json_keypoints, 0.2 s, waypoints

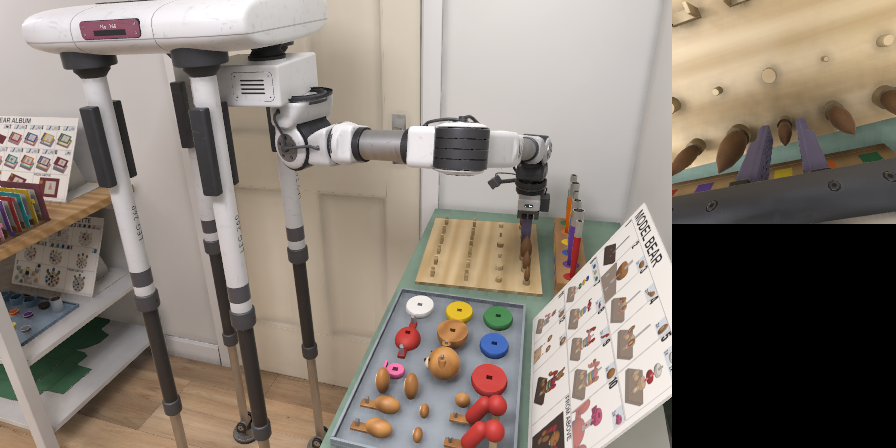R 708 218 39, 0 1 -100, 1 100 1, 27. Base. Camera 685 -1002 615, -33 85 -41, 94 33 -6
{"arm": {"points": [707.8, 217.3, 158.9, 708.1, 194.8, 38.7, 708.6, 242.1, 39.2]}, "base": [0.0, 0.0, 0.000]}

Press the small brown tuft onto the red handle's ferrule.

{"arm": {"points": [707.5, 217.6, 156.3, 707.9, 195.2, 36.0, 708.4, 242.6, 36.5]}, "base": [0.1, 0.0, 0.000]}
